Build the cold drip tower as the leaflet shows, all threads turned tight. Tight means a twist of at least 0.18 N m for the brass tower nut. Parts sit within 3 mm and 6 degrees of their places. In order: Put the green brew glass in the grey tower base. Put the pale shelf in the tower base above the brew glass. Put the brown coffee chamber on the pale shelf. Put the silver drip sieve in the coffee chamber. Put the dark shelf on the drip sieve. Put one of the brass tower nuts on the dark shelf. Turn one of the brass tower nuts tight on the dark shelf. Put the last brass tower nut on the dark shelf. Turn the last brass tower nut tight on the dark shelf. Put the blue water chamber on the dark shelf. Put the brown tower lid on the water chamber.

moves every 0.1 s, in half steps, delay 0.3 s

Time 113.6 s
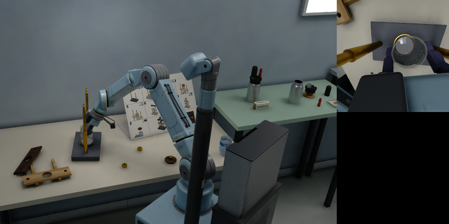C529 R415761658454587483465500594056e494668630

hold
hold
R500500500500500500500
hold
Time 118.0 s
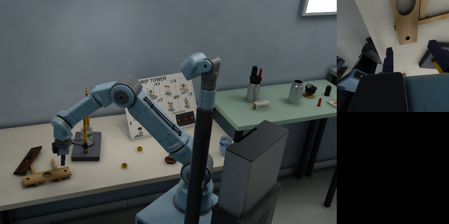C529 R396763597494600498458500591068e465667582

R474522493501500496500
R487514499502500498500
R496508499
hold
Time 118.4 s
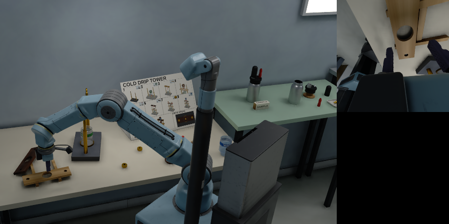C529 R387768594500600499457500590068e457676580

hold
hold
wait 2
R500506500498500500500
R502516500
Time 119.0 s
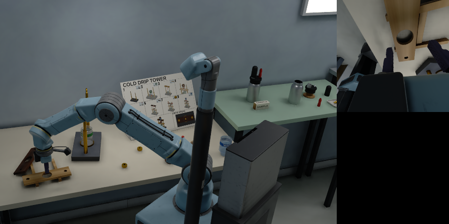C529 R385769594500600500457500590068e455679580

R503532497498500500500
R503542495496500501500
R502542500
R500534502
R498522502
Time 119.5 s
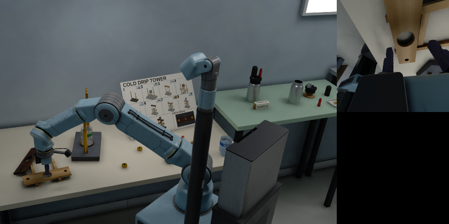C529 R386773594500600499457501590068e454680580

R499514504
R499504504
R498500502
R498500500500500500460
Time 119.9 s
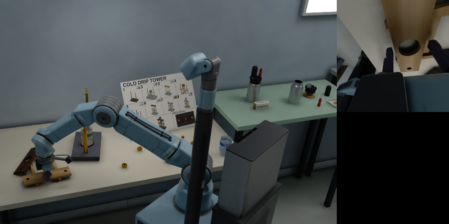C529 R386780594500600498457502590068e452684582

R500500500500500500460
R500500500500500500460
R500500500500500500460
R500500500500500500490
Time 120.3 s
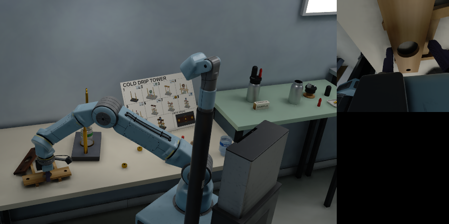C529 R386781595500600498457502590065e452685582

R500500500500500500490
R500500500500500500490
hold
hold
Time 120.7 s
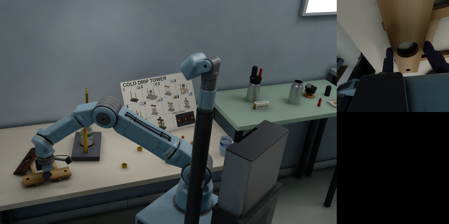C529 R386781595500600498457502590057e452685582

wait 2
R500488500
R500470500
R500444500500502500500
R500422500500504500500
R500404500500504500500
R500396502500504498500
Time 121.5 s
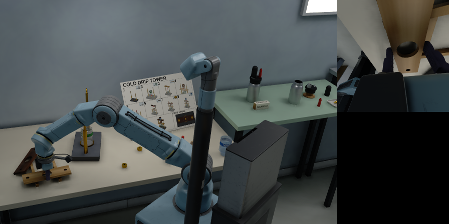C529 R386776595500600497457502590057e454681582

R503394505500506498500
R506396509500510500500
R508394517500516500500
R512396526500524500500
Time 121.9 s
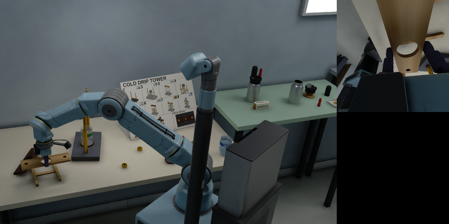C529 R386758595500600497460502592057e459674581

R518404537500530498500
R522410546500536498500e521478504
R526416556500542500500
R532422563502548500500
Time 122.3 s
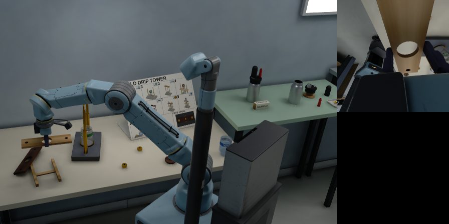C529 R388735599500600497472502596057e465666581

R536434572502554498500
R536446574500556498500
R539454577500556500500
R539464576502556500500
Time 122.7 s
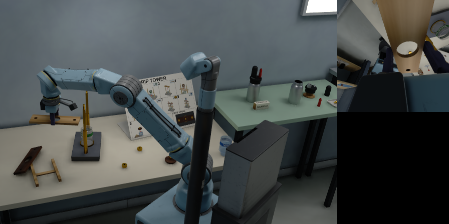C529 R394716611499600498503502600057e470661583

R537472576502556500500
R537476576502556500500
R537478576500556500500
R536482574500556500500
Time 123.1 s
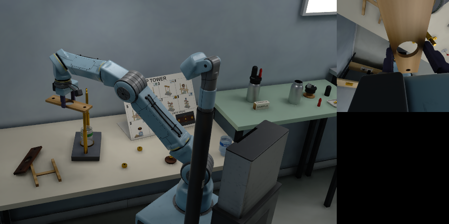C529 R402706627499600498545502589057e473660589

R536486574502556500500
R538490572502554500500
R532500565500550500500
R528508555500546500500
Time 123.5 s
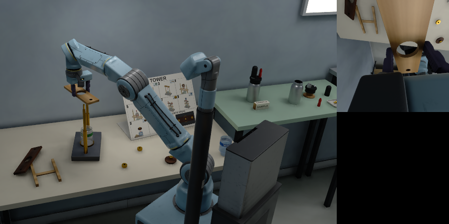C529 R411700646499600499582501557057e475662598

R522516544502538500500
R515522532502528500500
R510528520500520500500
R506526511500512500500
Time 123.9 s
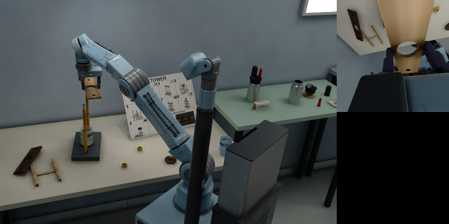C529 R417700659499600500596501526057e475664603

R503516503500506500500
hold
R500500500
hold
